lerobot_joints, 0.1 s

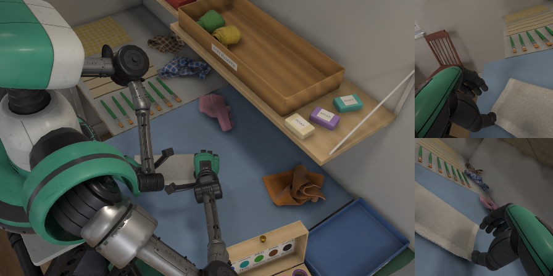R joints 39 51 -78 109 37 -12 12, 396 -14 76, 22 34 -92, 47 79 40, 42, tips 15 18 124, 21 76 126, 4 76 126, -13 76 122, -27 78 110. L joints 77 0 -127 103 87 -109 -131, 221 101 71, 23 33 -92, 36 -90 -24, 42, tips 15 -19 125, 21 -76 126, 4 -76 125, -12 -76 122, -28 -78 110. Torso joints 348. Base. Camera -26 -653 1092, 38 55 -75, 83 -56 1
{"right_j1.pos": 38.6, "right_j2.pos": 50.6, "right_j3.pos": -78.0, "right_j4.pos": 108.8, "right_j5.pos": 36.6, "right_j6.pos": -12.4, "right_j7.pos": 11.5, "right_grip.pos": 44, "right_thumb_x.pos": 14.8, "right_thumb_y.pos": 18.4, "right_thumb_z.pos": 124.4, "right_index_x.pos": 21.1, "right_index_y.pos": 75.7, "right_index_z.pos": 125.6, "right_middle_x.pos": 4.3, "right_middle_y.pos": 75.9, "right_middle_z.pos": 125.7, "right_ring_x.pos": -13.0, "right_ring_y.pos": 76.3, "right_ring_z.pos": 122.0, "right_little_x.pos": -27.3, "right_little_y.pos": 78.4, "right_little_z.pos": 109.7, "left_j1.pos": 76.8, "left_j2.pos": 0.2, "left_j3.pos": -127.0, "left_j4.pos": 103.5, "left_j5.pos": 87.0, "left_j6.pos": -108.6, "left_j7.pos": -130.9, "left_grip.pos": 44, "left_thumb_x.pos": 14.9, "left_thumb_y.pos": -18.5, "left_thumb_z.pos": 124.6, "left_index_x.pos": 21.1, "left_index_y.pos": -75.8, "left_index_z.pos": 125.6, "left_middle_x.pos": 3.5, "left_middle_y.pos": -75.9, "left_middle_z.pos": 125.3, "left_ring_x.pos": -12.3, "left_ring_y.pos": -76.4, "left_ring_z.pos": 122.0, "left_little_x.pos": -27.6, "left_little_y.pos": -78.2, "left_little_z.pos": 109.5, "t1.pos": 347.8, "forward.pos": 0.0, "left.pos": 0.0, "turn_left.pos": 0.0}

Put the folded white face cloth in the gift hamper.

{"right_j1.pos": 38.7, "right_j2.pos": 51.0, "right_j3.pos": -78.1, "right_j4.pos": 109.3, "right_j5.pos": 36.7, "right_j6.pos": -12.5, "right_j7.pos": 11.6, "right_grip.pos": 46, "right_thumb_x.pos": 14.9, "right_thumb_y.pos": 17.6, "right_thumb_z.pos": 124.4, "right_index_x.pos": 21.1, "right_index_y.pos": 76.4, "right_index_z.pos": 125.6, "right_middle_x.pos": 4.4, "right_middle_y.pos": 76.7, "right_middle_z.pos": 125.7, "right_ring_x.pos": -13.0, "right_ring_y.pos": 77.1, "right_ring_z.pos": 122.0, "right_little_x.pos": -27.3, "right_little_y.pos": 79.1, "right_little_z.pos": 109.6, "left_j1.pos": 76.9, "left_j2.pos": 0.1, "left_j3.pos": -126.8, "left_j4.pos": 103.7, "left_j5.pos": 87.2, "left_j6.pos": -108.8, "left_j7.pos": -130.7, "left_grip.pos": 46, "left_thumb_x.pos": 14.7, "left_thumb_y.pos": -17.5, "left_thumb_z.pos": 124.6, "left_index_x.pos": 21.1, "left_index_y.pos": -76.7, "left_index_z.pos": 125.6, "left_middle_x.pos": 3.6, "left_middle_y.pos": -76.7, "left_middle_z.pos": 125.3, "left_ring_x.pos": -12.3, "left_ring_y.pos": -77.2, "left_ring_z.pos": 122.0, "left_little_x.pos": -27.5, "left_little_y.pos": -79.0, "left_little_z.pos": 109.5, "t1.pos": 347.8, "forward.pos": 0.0, "left.pos": 0.0, "turn_left.pos": 0.0}
